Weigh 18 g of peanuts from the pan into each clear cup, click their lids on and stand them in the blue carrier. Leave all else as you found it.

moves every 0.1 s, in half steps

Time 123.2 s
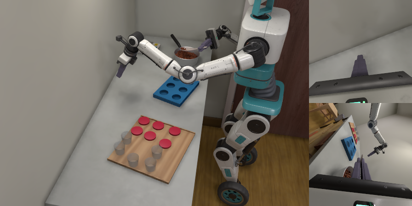C539 R570743676436511424464408518003e673757688 L451740598462591518543500590000e538707553

R478496502498506501500
R460492505498514501500
R440488509500520500500
R420484511500526500500e460510483
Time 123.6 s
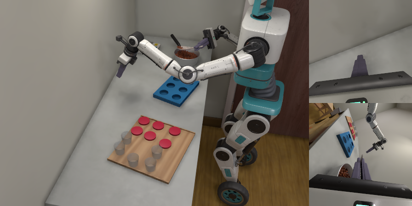C539 R563742676431510428465409521003e670758687 L451740598462591518543500590000e538707553

R406482515499530498500e450510479
R399482517498532499500e444508479
R394486521498534499500e439506476
R392490523499534498500e435504471
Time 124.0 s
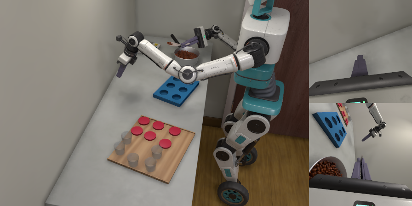C539 R539738680416510447471409530003e657760682 L451740598462591518543500590000e538707553

R391494526499534498500
R389498528500534500500
R388500529499534498500
R386502531498534499500
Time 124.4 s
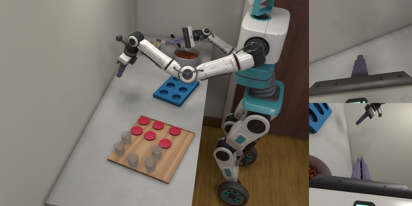C539 R515737686405510469478410537003e641759676 L451740598462591518543500590000e538707553

R387502533498534499500e425480478
R390502536497534497500e422474477
R400498537493532496500
R430492533479520492500e433466476
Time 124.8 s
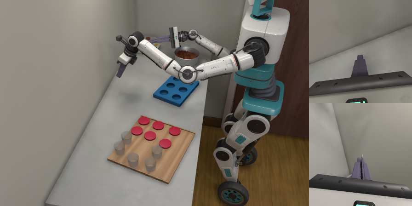C539 R491737693401511492487411544003e623753671 L451740598462591518543500590000e538707553

R463488530465510487500e454472505
R482486532459504487500e467478524
R491484532457502488500e473482535
R492478531459500489500e472480533
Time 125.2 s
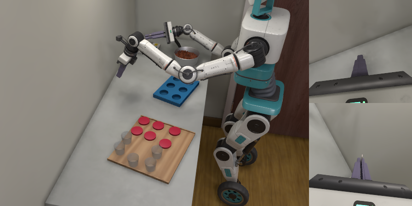C539 R485733700402518492482429569003e615748675 L451740598462591518543500590000e538707553

R492474531461500488500e468474526
R492472531464500490500
R492476529466500491500
R492478529469500492500
